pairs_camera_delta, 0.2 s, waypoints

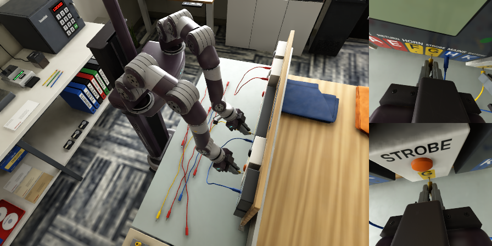R 235 217 964, 68 57 46, -37 81 -46, 11. L 302 40 1022, 68 57 46, -36 80 -47, 11. Base. Camera 1031, -12 -54 -84

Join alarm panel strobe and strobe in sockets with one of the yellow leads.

R: position x=+6 y=+1 z=-3 grip=-11 | L: position x=+6 y=+2 z=-2 rotation rx=-0.1 ry=+0.1 rz=-0.1 grip=-11 | base forward=+0 left=+0 turn_left=+0.0
